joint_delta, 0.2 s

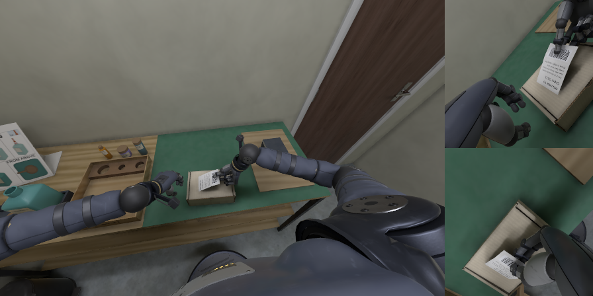R joints 26 49 -50 115 58 -68 155, 445 -127 131, 26 83 -48, -9 -48 -87, 0, tips 15 39 124, 23 51 124, 6 50 124, -10 43 56, -22 42 51. L joints 68 42 -104 120 20 -50 68, 447 48 145, 8 -8 -99, -81 58 -11, 25, tips 15 -26 124, 24 -67 125, 6 -67 125, -10 -40 66, -21 -39 60. Torso joints 868. Base. Camera 122 -28 726, 61 -24 -76, -37 -93 0

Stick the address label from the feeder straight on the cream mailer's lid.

R498497494496486492508501t500508497i499495498m500496498r500500500l500500500 L509402510434568468495501t500500500i500499500m500500500r500500500l500500500 T501 B500500500
